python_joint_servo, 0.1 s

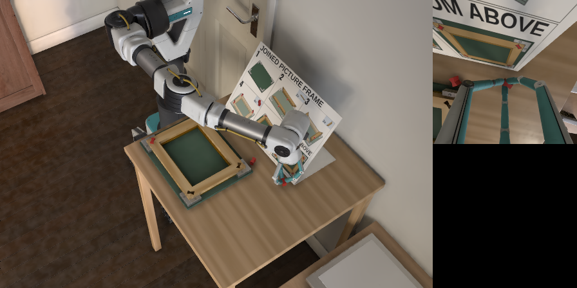R joints 101 2 -99 35 -80 88 -132, 723 34 881, 0 0 -100, 97 -26 0, 5, tips 0 -8 198, 9 5 199, -7 4 199. Torso joints 269. Base. Camera 1371 -647 2322, -50 32 -81, 53 85 1
arm.servo_j([1.755, 0.038, -1.733, 0.617, -1.401, 1.541, -2.311])
arm.gripper.move(0.005)
arm.move_thumb(0.000, -0.008, 0.198)
arm.move_index(0.009, 0.005, 0.199)
arm.move_middle(-0.007, 0.004, 0.199)
torso.move(0.269)
base.move(0.000, 0.000, 0.000)

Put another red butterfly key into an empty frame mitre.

arm.servo_j([1.812, 0.110, -1.715, 0.744, -1.401, 1.539, -2.203])
arm.gripper.move(0.009)
arm.move_thumb(0.000, 0.006, 0.193)
arm.move_index(-0.011, -0.006, 0.190)
arm.move_middle(0.013, -0.007, 0.190)
